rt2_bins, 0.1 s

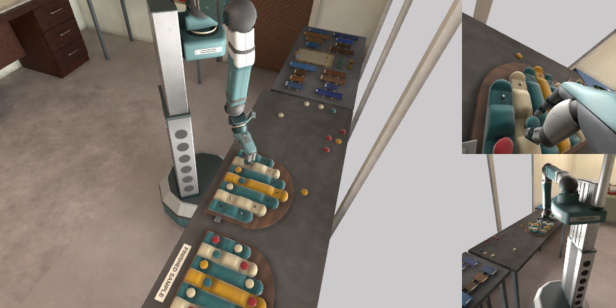R 138 -427 60, 0 0 -100, 15 -99 0, 13, tips 15 27 125, 15 65 125, 7 44 70. Base. Camera -189 -1177 997, 21 64 -74, 96 -29 2

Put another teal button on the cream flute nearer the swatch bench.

0 129 128 125 128 128 128 255 128 128 128 128 128 128 128 128 128 128 128 128
